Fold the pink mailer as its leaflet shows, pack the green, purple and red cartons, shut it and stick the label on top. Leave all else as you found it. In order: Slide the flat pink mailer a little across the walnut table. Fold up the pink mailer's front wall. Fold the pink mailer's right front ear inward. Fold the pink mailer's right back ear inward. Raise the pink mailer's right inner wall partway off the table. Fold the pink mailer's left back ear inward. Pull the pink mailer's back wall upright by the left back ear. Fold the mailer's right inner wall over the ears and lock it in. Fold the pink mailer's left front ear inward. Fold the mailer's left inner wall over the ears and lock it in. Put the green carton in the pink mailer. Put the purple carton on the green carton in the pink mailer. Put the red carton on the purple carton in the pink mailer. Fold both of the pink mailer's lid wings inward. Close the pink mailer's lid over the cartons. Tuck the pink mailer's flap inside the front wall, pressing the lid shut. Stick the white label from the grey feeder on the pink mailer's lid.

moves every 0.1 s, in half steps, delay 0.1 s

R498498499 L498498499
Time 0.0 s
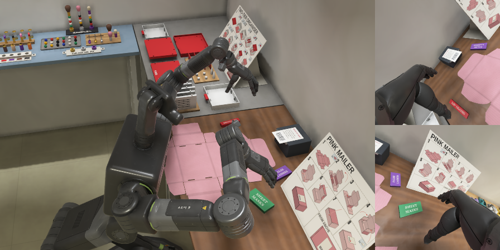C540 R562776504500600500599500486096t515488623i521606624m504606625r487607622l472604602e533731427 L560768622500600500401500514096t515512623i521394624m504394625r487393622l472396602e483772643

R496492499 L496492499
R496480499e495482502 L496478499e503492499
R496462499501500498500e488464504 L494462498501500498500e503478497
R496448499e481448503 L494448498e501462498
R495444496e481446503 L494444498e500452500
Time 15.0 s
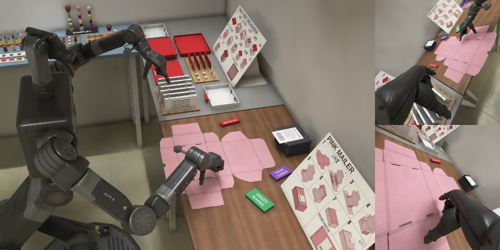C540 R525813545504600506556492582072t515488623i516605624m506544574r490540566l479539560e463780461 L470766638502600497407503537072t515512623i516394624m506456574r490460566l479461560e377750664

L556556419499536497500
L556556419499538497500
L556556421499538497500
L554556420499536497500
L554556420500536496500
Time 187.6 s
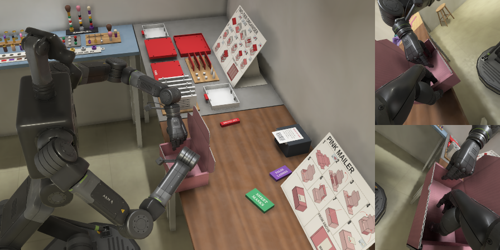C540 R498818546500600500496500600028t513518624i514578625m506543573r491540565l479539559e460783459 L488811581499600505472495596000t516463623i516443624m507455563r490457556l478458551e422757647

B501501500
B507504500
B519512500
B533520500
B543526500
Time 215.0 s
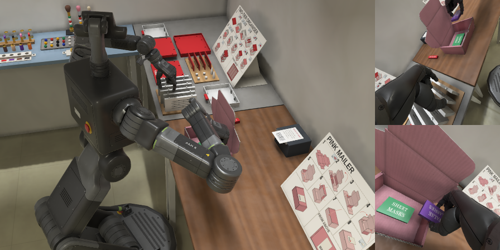C540 R532790565500600500597500524026t515518624i515572625m506545562r490543556l478542551e532748483 L479786655500600500407500537034t515487625i515420625m507456574r490459566l479461559e383742690

R465498592502464501500e521518582
R465498592502466501500e518512583
R464498589502468501500e512514582
R463498591500472500500e509512590
R463498591500478500500e505510595
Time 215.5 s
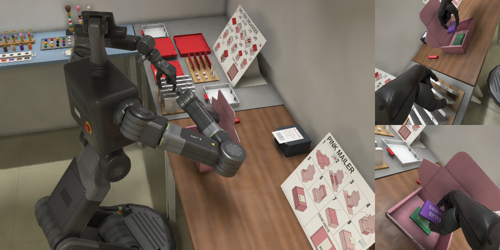C540 R522790589500600500585500553026t515518624i515572625m506545562r490543556l478542551e537753506 L479786655500600500407500537034t515487625i515420625m507456574r490459566l479461559e383742690

R463498591502488501500e498510601
R462498590503494499500
R464496589
R467496582
R479496552
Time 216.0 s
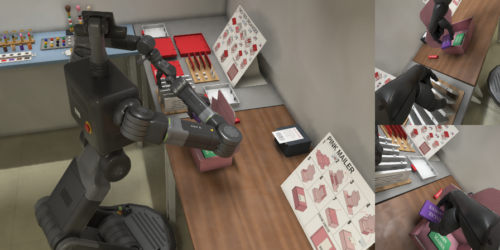C540 R513790613500600500578500562026t515518624i515572625m506545562r490543556l478542551e536756533 L479787655500600500407500537034t515487625i515420625m507456574r490459566l479461559e383742690

R491498516
hold
hold
hold
hold
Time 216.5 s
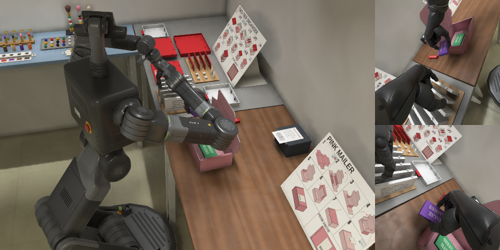C540 R510790620500600500578500562026t515518624i515572625m506545562r490543556l478542551e534756540 L479786655500600500407500537034t515487625i515420625m507456574r490459566l479461559e384742690

B500500496
B500500484
B499499466
B499499450
B499499438
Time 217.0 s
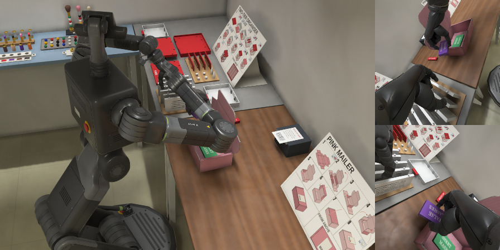C540 R512790616500600500581500558026t515518624i515572625m506545562r490543556l478542551e533756535 L483787653500600499409500542034t515487625i515420625m507456574r490459566l479461559e389742692

B499499432
B499499431
R498498499t500513498 B500499436
B500499445
B499499460
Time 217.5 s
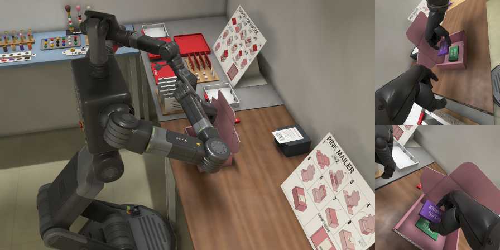C540 R523790593500600500593500537026t515518624i515572625m506545562r490543556l478542551e523757509 L503786636500600500421500562034t515487625i515420625m507456574r490459566l479461559e421742696

B499499476
hold
hold
hold
hold
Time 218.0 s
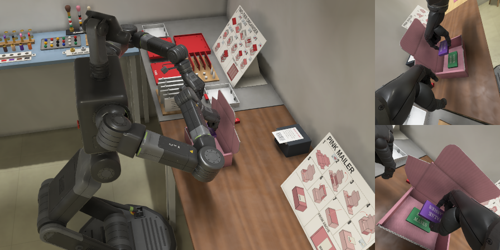C540 R525790585500600500595500530026t514518624i515572625m506545562r490543556l478542551e519757501 L508786629500600500427500568034t515487625i515420625m507456574r490459566l479461559e432742695

hold
hold
R499536497
R498568499
R498556499
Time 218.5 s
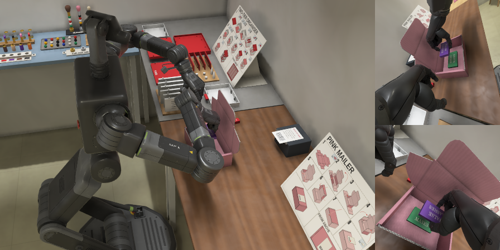C540 R525795585500600500595500530026t514518624i515572625m506545562r490543556l478542551e518758501 L508787629500600500427500568034t515487625i515420625m507456574r490459566l479461559e431742695

R499520497
hold
R499498497
R499502497
R500520496
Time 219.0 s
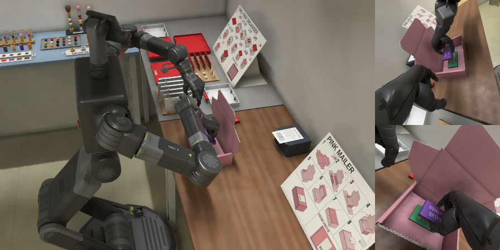C540 R525800585500600500595500530026t514518624i515572625m506545562r490543556l478542551e517762500 L508786629500600500427500568034t515487625i515420625m507456574r490459566l479461559e431742695

R500542494
R502550494e490516492
R500548496
R500536496
R499528497t501509499i502491499
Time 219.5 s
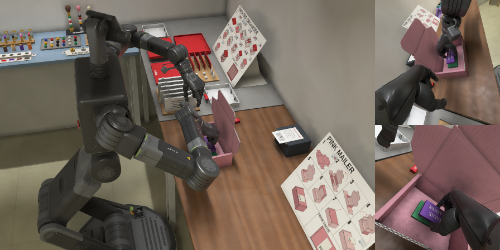C540 R525811585500600500595500530026t514518624i515572625m506545562r490543556l478542551e515765499 L508786629500600500427500568034t515487625i515420625m507456574r490459566l479461559e431741695

R499514497t500503500i500497500
Rt500499500i500501500
Rt500499500
Rt500498500i500502500
Rt500498500i500502500
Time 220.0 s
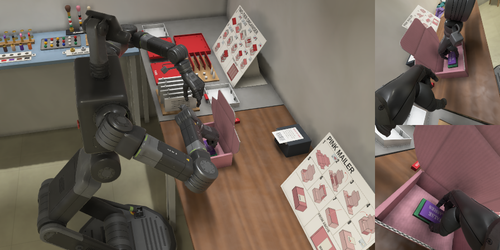C540 R525814584500600500595500530029t514516624i515574626m506545562r490543556l478542551e513767498 L508787629500600500427500568034t515487625i515420625m507456574r490459566l479461559e431742695

Rt500495500i500507500m500500502r500499501l500499501
Rt500495500i500507500m500499506r500499502l500500503
Rt500497500m500499509r500498506l500499504
Rm500499508r500499504l501498506
Rm500500506r501497504
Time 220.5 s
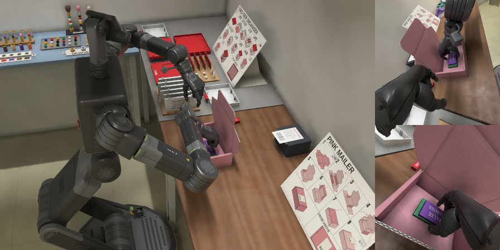C540 R525814584500600500595500530037t514511624i515582626m506544569r490541560l478541554e513767498 L508787629500600500427500568034t515487625i515420625m507456574r490459566l479461559e431742695

Rt501500500r500499505l501500502
Rl500500502
Rm500500501
hold
R499494497r500500501l501499501 L503502503
R500476496500496500500 L521518523500506500500
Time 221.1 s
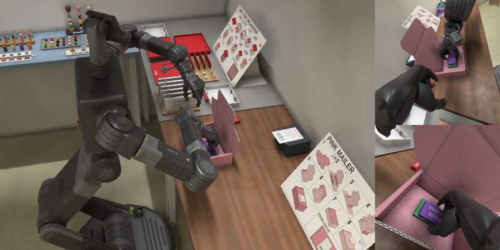C540 R525814584500600500595500530037t515511624i515582626m506544574r490540565l478540559e513767498 L508787629500600500427500568034t515487625i515420625m507456574r490459566l479461559e431742695

R499456487500492500500 L540536544500512500500
R499452470500482500500 L554544548500518500500
R498458452500474500500t500501500 L563544542500524500500t500499500i500501500
R498464441500468500500t500505500i501495500m500500499r500501499l500500499e499458416 L573536527503528499500
R498466436499464502500t500501500i501500500m500500501r500501500l500501500 L582528511503528499500
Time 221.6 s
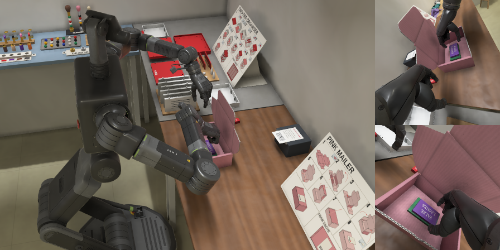C540 R525805579501600500591499541037t515511624i515582626m506544574r490540566l479539560e515762490 L519795639499600499436500576033t515486625i515420625m507456574r490459566l479461559e437746693

R498470435499464502500m500500501l501500500 L585526493501528498500t500495500i500505500m500500499r500500499
R496474436502466501500i500502500m500500501l500500501 L583528482501526498500t500499500i500501500m499500500r500501500
R495480433502464501500 L580532472503526499500
R495484431500464500500m500500499 L575530468503522499500
R497484432500466500500 L568528469501514498500
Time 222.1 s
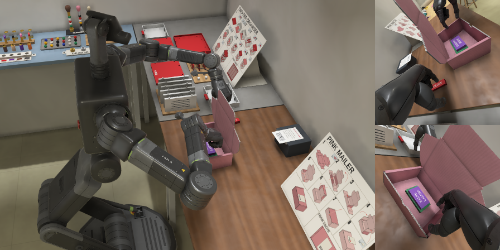C540 R524798563500600500573500568035t515513624i516582626m506544575r490541566l479539560e509751466 L541804637499600500457500590030t515484625i515422626m506456574r490460566l479461559e459753681

R496484434500466500500t500501500i500499500 L558524474501506498500
R495486431499464502500 L534514486
R495488431499464502500 L510502496
R497488432500464500500
R496492434500464500500
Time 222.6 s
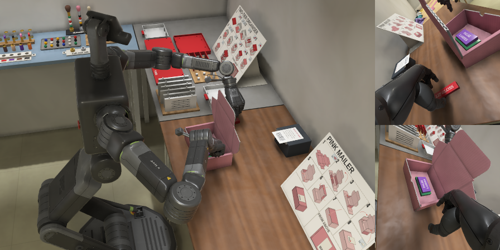C540 R524795544500600500548500588034t515513624i515581626m506544574r490541566l478539560e496741447 L553809632500600500463500593031t515485625i515422626m506456574r490460566l479461559e472755669

R496496434500464500500
R498500436500466500500
R499500461500478500500
R497498486
hold
